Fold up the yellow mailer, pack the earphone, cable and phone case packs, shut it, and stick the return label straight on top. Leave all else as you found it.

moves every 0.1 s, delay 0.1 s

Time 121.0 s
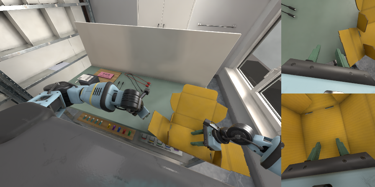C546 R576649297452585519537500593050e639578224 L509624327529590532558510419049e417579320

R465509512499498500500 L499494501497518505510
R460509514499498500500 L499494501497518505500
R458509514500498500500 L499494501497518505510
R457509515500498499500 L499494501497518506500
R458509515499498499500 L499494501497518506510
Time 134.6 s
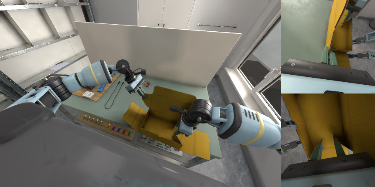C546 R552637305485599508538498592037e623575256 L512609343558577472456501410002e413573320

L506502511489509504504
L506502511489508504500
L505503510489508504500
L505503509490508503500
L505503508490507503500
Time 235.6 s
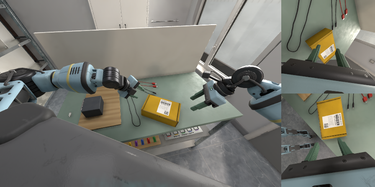C546 R568602324455588515532500595061e628572250 L502606348554577534564436541050e397561314

done
